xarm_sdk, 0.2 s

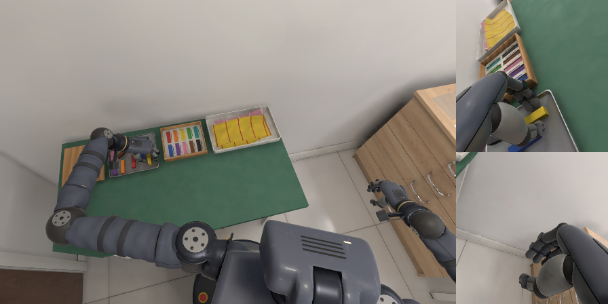R 442 -300 111, 17 4 -99, 95 25 17, 25, tips 15 27 125, 21 67 125, 4 67 125, -12 67 121, -28 69 109. L 350 565 24, 0 0 -100, -58 82 0, 22, tips 15 -28 124, 24 -66 125, 6 -65 125, -10 -40 66, -21 -39 60. Base. Camera 20 145 924, 46 11 -88, 30 -95 3
right.set_servo_cartesian([442.0, -300.2, 111.5, 170.1, 0.2, 104.6])
right.set_gripper_position(220)
right.move_thumb(15.0, 26.9, 124.5)
right.move_index(20.9, 66.9, 125.0)
right.move_middle(3.9, 66.7, 125.4)
right.move_ring(-12.3, 67.2, 121.3)
right.move_little(-27.7, 69.1, 109.3)
left.set_servo_cartesian([350.2, 564.8, 24.2, -179.8, -0.2, -144.9])
left.set_gripper_position(198)
left.move_thumb(15.1, -28.0, 124.0)
left.move_index(23.5, -65.7, 125.3)
left.move_middle(6.2, -65.1, 124.9)
left.move_ring(-10.1, -40.2, 66.4)
left.move_little(-21.4, -39.0, 59.7)
base.move(0.0, 0.0, 0.0)

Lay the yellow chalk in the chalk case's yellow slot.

right.set_gripper_position(221)
right.move_thumb(15.4, 26.3, 124.0)
right.move_middle(3.9, 66.7, 125.3)
right.move_little(-27.6, 69.3, 109.3)
left.set_servo_cartesian([351.0, 565.2, 20.3, -179.8, -0.1, -144.9])
left.set_gripper_position(201)
left.move_thumb(15.2, -27.5, 124.1)
left.move_index(23.6, -65.2, 125.0)
left.move_middle(6.2, -64.9, 125.0)
left.move_ring(-10.1, -40.2, 66.5)
left.move_little(-20.7, -39.1, 59.1)
